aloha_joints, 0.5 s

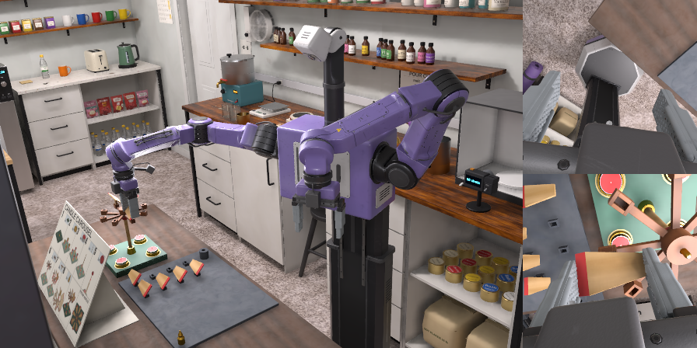R joints 125 90 58 90 -53 -114 54, 434 -566 219, 0 0 -100, -28 -96 0, 63. L joints 166 28 29 114 -9 -84 77, 424 183 358, 0 0 -100, 25 -97 0, 94. Torso joints 832. Base. Camera 1395 832 987, -71 -60 -38, -62 78 -7
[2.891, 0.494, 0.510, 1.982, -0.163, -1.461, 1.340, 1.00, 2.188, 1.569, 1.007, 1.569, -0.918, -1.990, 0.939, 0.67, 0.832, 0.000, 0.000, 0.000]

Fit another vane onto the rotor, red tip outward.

[2.890, 0.494, 0.510, 1.983, -0.164, -1.461, 1.340, 1.00, 2.188, 1.567, 1.007, 1.568, -0.918, -1.989, 0.938, 0.83, 0.832, 0.000, 0.000, 0.000]
